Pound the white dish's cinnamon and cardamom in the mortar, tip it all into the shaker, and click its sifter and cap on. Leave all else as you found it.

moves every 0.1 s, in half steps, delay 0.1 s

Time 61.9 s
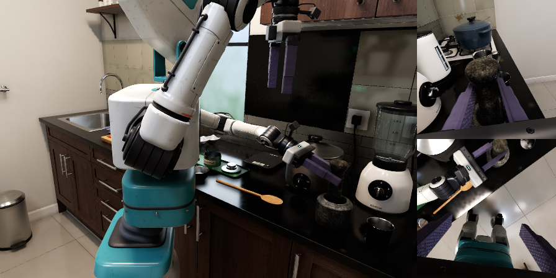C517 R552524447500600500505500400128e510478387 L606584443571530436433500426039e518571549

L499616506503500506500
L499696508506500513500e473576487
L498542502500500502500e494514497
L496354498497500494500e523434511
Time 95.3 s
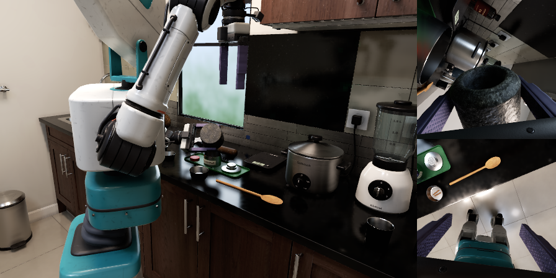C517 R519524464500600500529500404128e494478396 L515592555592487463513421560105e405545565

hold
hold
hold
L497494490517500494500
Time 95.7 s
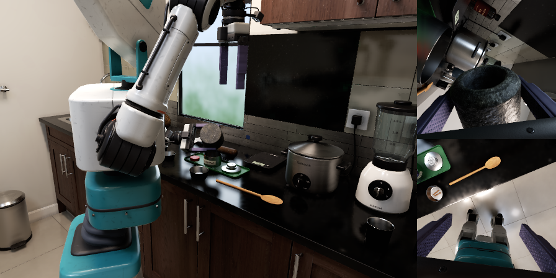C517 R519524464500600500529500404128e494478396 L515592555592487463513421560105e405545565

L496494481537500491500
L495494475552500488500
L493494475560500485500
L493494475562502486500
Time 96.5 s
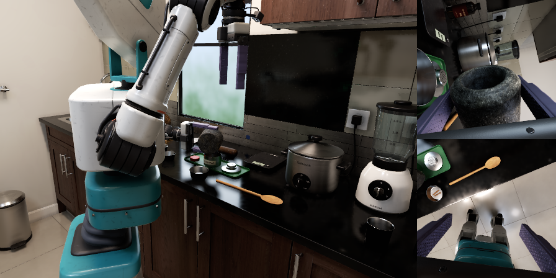C517 R519524464500600500529500404128e494478396 L514594548591503459498401488105e401538564

L500500484560502485500
L520490466552504486500
L543478445544506489500
L564472425535508490500
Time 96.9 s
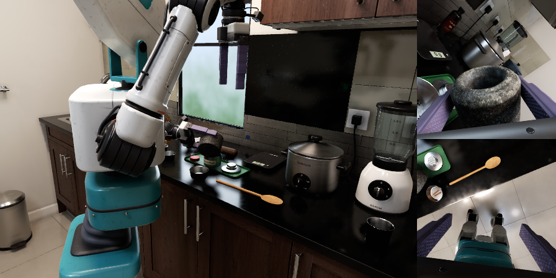C517 R519524465500600500529500404128e494478397 L515595543591512461487418445105e398536562

L571472418530510490500
L573474414528510489500
L575480417530510490500
L573482418530510488500
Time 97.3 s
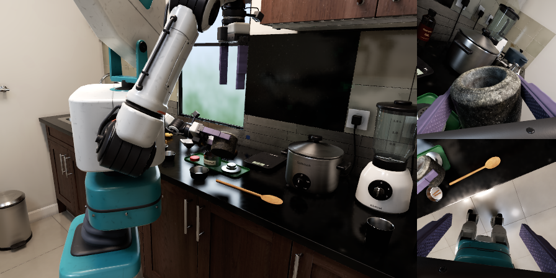C517 R519524464500600500529500404128e494478397 L530591527590516460478436426105e404544565

L570486422528510487500
L557490429523510491500
L546490441517508492500e544588485
L540490451515504492500e539588481
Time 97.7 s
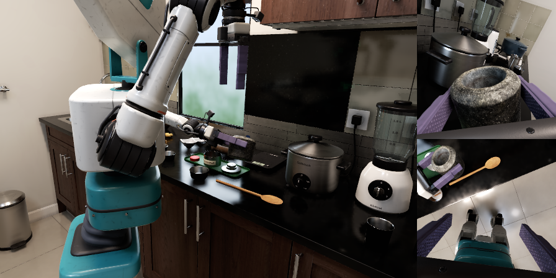C517 R519524464500600500529500404128e494478397 L546589510588519457468456416105e418559567

L540492451515506492500e547578476
L558490439520506488500e572578469
L570496420526510485500e594574459
L577496415528510483500e603564450
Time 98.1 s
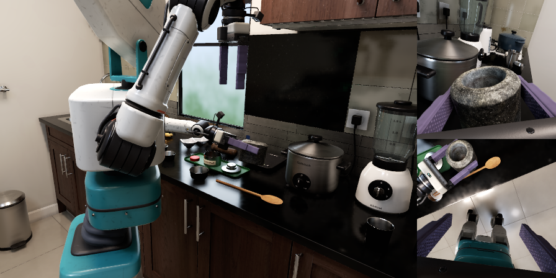C517 R519524464500600500529500404128e494478396 L556590499587521456462471412105e430578562

L575498413526510485500e601546448
L575502413524510487500e600532446
L575504415518510488500e596520443
L573506414509510491500e590508443
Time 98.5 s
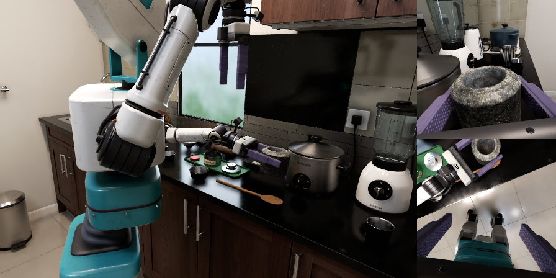C517 R519524464500600500529500404128e494478396 L574592481586521454454494411105e452589550

L571508412502510496500e588498442
L571512412500510498500e588484442
L573514412500510498500e586472440
L573518414500510498500e587462436
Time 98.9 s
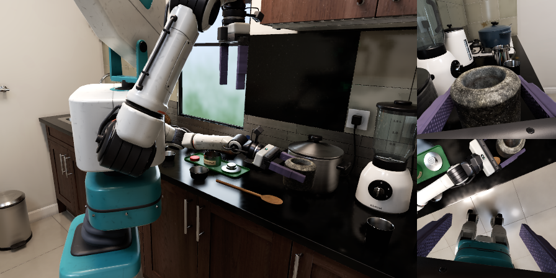C517 R519524464500600500529500404128e494478396 L590596463583521448447500415105e471589538

L567522416498508500500e585448434
L558530427498508500500e579436435
L550532440e571428432
L536538470500502498500e548454441
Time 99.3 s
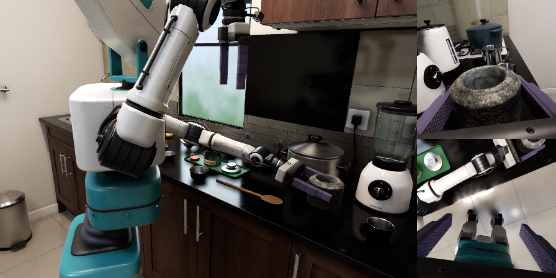C517 R519524464500600500529500404128e494478396 L604603447580521443442499418105e489578524

L517542492e521488458
L502540502e507506477
L498528502500500500523e502510484
L498512500e501506492
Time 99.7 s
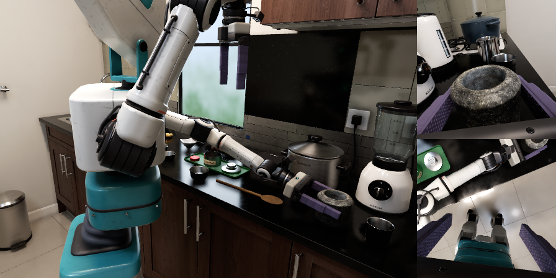C517 R519524464500600500529500404128e494478396 L610615441578521441440500420105e496573514

L500500500e500500498
Le502498500
hold
hold
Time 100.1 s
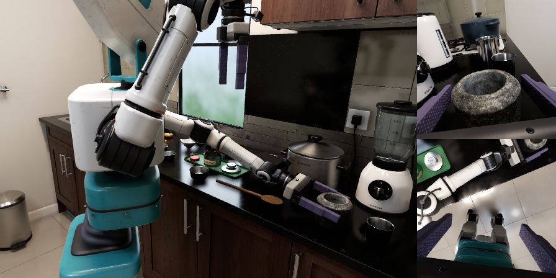C517 R519524464500600500529500404128e494478396 L610615440578520441440500420128e496573513

hold
hold
hold
hold
hold
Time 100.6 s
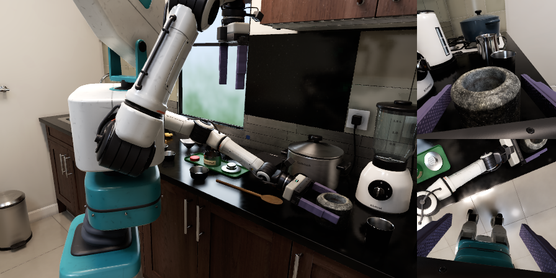C517 R519524464500600500529500404128e494478396 L610616441578521441440500420128e496573513

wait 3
L498500498
hold
L500500500
hold
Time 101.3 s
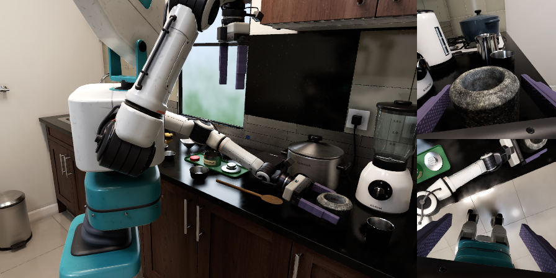C517 R519524464500600500529500404128e494478396 L610616440578521441440500420128e496574513

hold
L494478503
L485456510
L469438522504500500500
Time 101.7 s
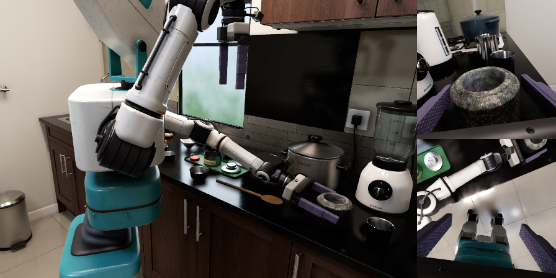C517 R519524464500600500529500404128e494478396 L609615440578521441440500420128e495574514

L452432532510502503500
L429450552522504505500
L407478569531508508490
L399494580539510511500
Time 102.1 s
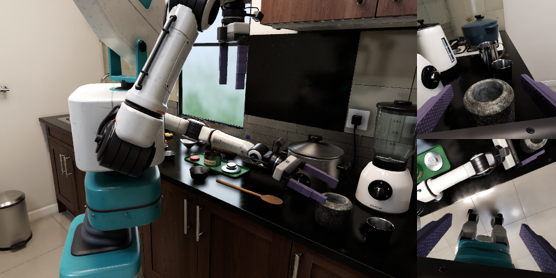C517 R519524464500600500529500404128e494478396 L599602448577528443439506421128e486577530

L401500584541512511479
L400506588543516513500
L404508593544518516480
L407508597544520518500
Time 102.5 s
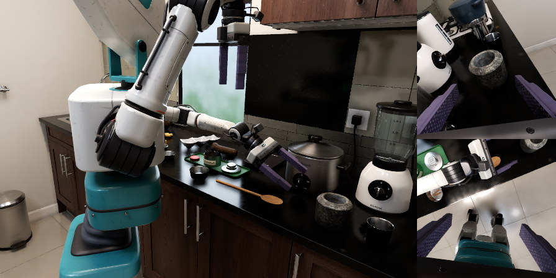C517 R519524464500600500529500404128e494478396 L577601467570550449432524430107e473564550

L409510601544522520488
L412512606546526522500
L416512608546528522488
L421514613543530524500
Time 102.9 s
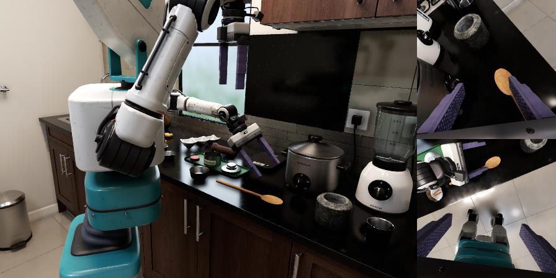C517 R519524464500600500529500404128e494478396 L558603489555573460419534453083e460551561

L425516618543532528491
L430518620541534529500e481468506
L436518625540534531500
L445520630538536533500
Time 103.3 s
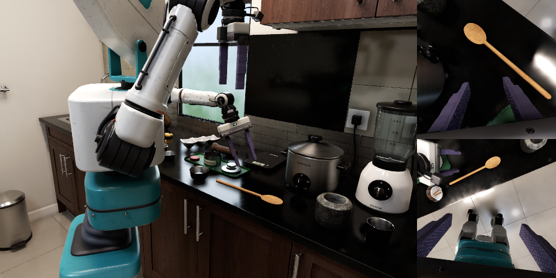C517 R519524464500600500529500404128e494478396 L541606514532592475405529485062e453544564

L456522627536538535500
L473522605529532530500
L488518577521522523500
L499510542513512512500
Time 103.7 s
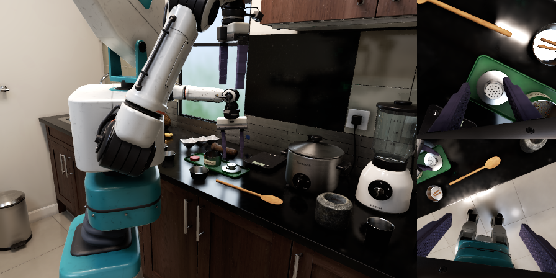C517 R519524464500600500529500404128e494478397 L531610539506600494401507516062e455542563

L502502514
hold
hold
L500518502
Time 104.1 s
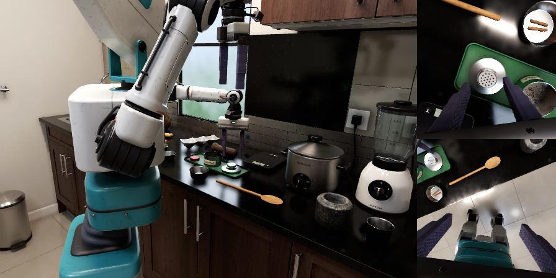C517 R519524464500600500529500404128e494478397 L531611544501600499402501521062e458542562

L500534502502500502500
L498548502
L500552502
L500546502
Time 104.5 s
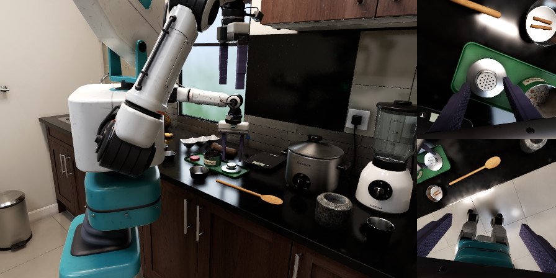C517 R519524464500600500529500404128e494478397 L531617545499600500402499521062e458544562

L500536500
L500520500
hold
hold
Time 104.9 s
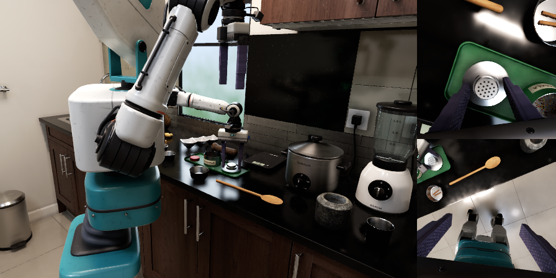C517 R519524464500600500529500404128e494478397 L531625545499600500402499521062e459547562

L500500500500500500460
L500500500500500500460
L500500500500500500460
L500500500500500500460
L500500500500500500490
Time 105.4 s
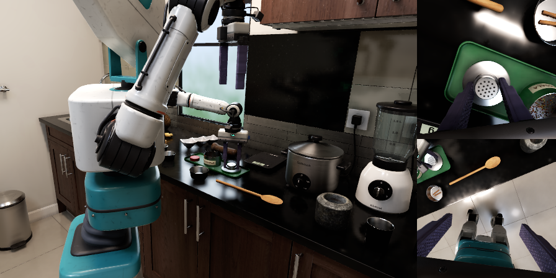C517 R519524464500600500529500404128e494478397 L531625545500600500402500521047e459547562

L500500500500500500490
L500500500500500500490
hold
hold
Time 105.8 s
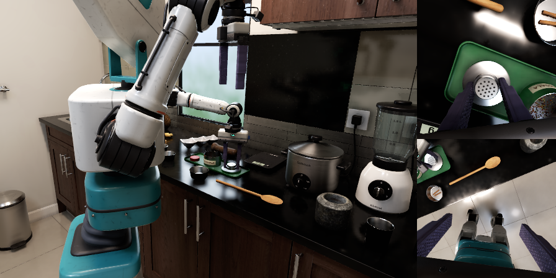C517 R519524464500600500529500404128e494478397 L531625545500600500402500521046e459547562

hold
hold
hold
L498472502
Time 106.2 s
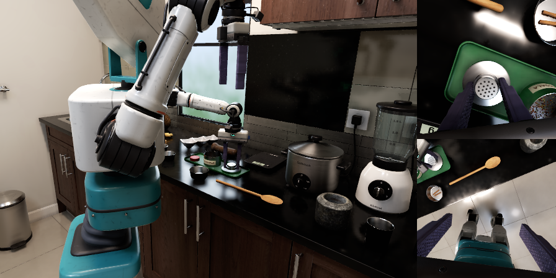C517 R519524464500600500529500404128e494478397 L531625545500600500402500521046e459547562

L496442503e492472503
L491422509
L480422516
L460446533
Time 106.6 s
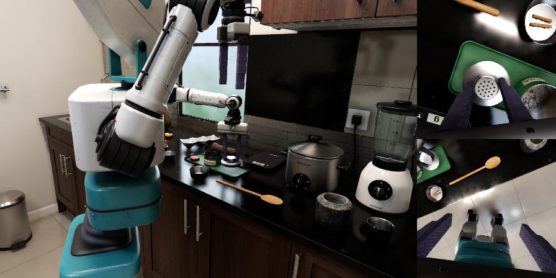C517 R519524464500600500529500404128e494478396 L530615546500600500402500521046e457543563

L441476551
L430494562
L430502562
L444512547
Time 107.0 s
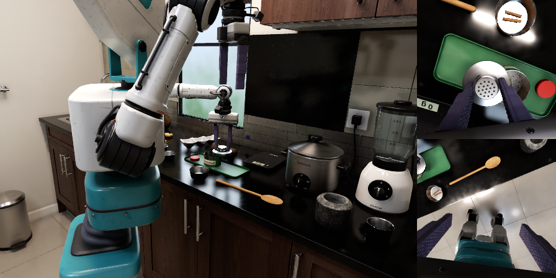C517 R519524464500600500529500404128e494478396 L518607556500600500402500521046e444541567

L464520530
L484516514
L495506505
hold
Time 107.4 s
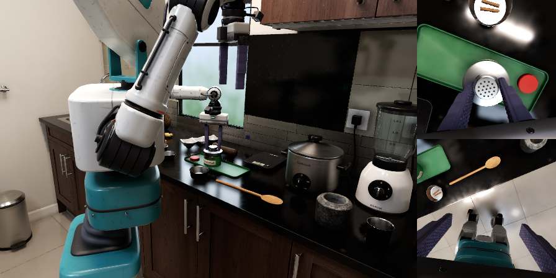C517 R519524464500600500529500404128e494478396 L510610563500600500402500521046e435543568

hold
L500504500
L502508500
L500514500
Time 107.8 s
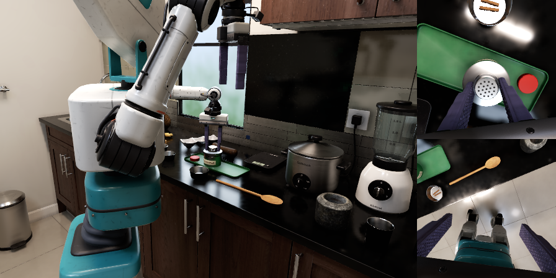C517 R519524464500600500529500404128e494478396 L509611564500600500402500521046e435543568

L500518500
L500520500
L500518500
L500520500
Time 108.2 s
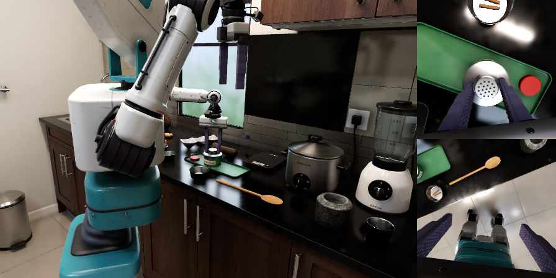C517 R519524464500600500529500404128e494478396 L510614564500600500402500521046e435544568

L500528500
L500536500
L500542502
L500542502
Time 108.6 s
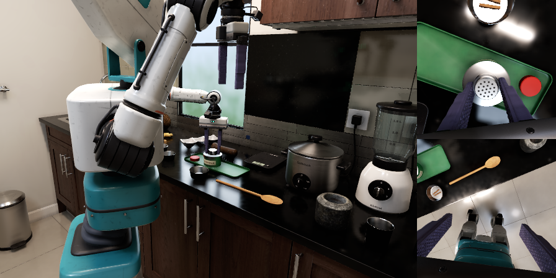C517 R518524463500600500529500404128e494478396 L509615564500600501402500521047e435544568

hold
hold
L500522500
L500504500500500502510
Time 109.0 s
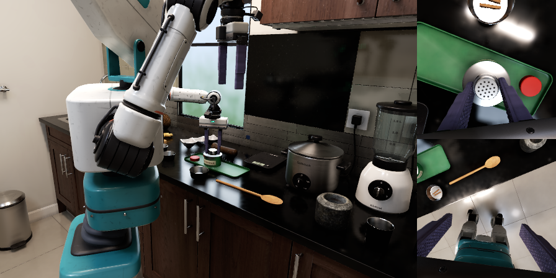C517 R518524463500600501529500404128e494478396 L510615564500600501402500521046e435544568

L500502500
L500502500
hold
hold
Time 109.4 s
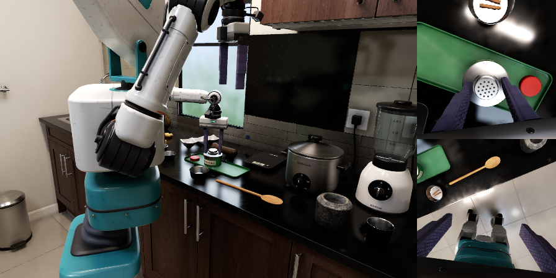C517 R519524464500600500529500404128e494478396 L510614563500600501402499521056e435544568

hold
L500498500500500500500
L500482500e496490500
L496462501e496482500
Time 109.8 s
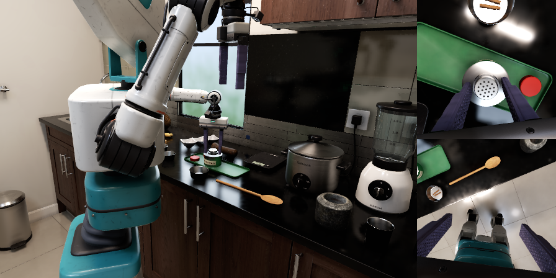C517 R519524464500600500529500404128e494478396 L510614563500600500402499521056e435544568

L476442515500492500500
L452434530500482500500
L425458549500472500500
L412492558500468500500
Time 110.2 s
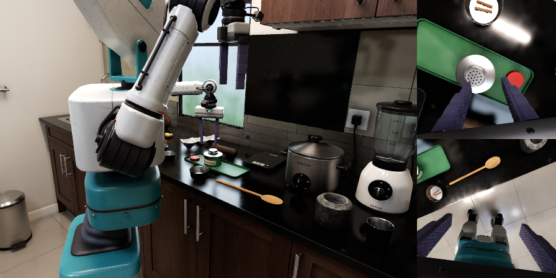C517 R519524464500600500529500404128e494478396 L502602568500600501401500512056e429541568

L428518547500474500500
L454526530500484500500
L478518513
L493506505500498502500
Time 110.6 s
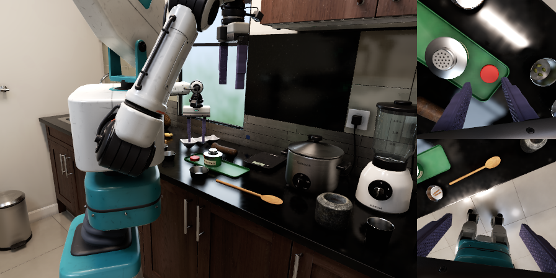C517 R519524464500600500529500404128e494478396 L489604577501600500400501496056e415544568

hold
hold
L498516500
L496534500
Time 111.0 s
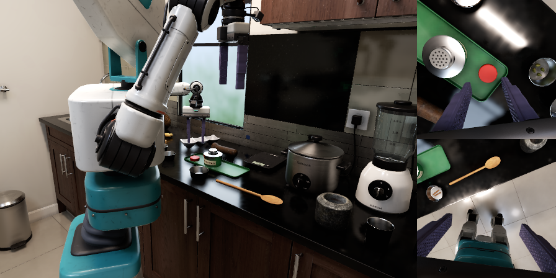C517 R519524464500600500529500404128e494478396 L488606577500600500400500495056e414544568

L496556500
L498570500
L500566500
L502554500
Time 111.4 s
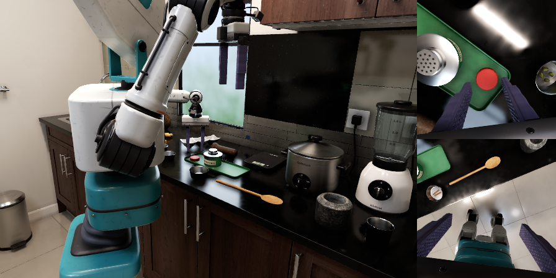C517 R519524464500600500529500404128e494478396 L488618577499600500400499495056e414546568

L502540500
L500530500
L500516500
hold
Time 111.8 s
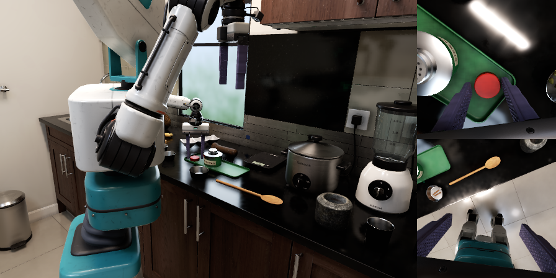C517 R519524464500600500529500404128e494478396 L488626577500600500400500495056e415547568

L500500500
L500500500500500500460
L500500500500500500460
L500500500500500500460
hold
L500500500500500500460
L500500500500500500490
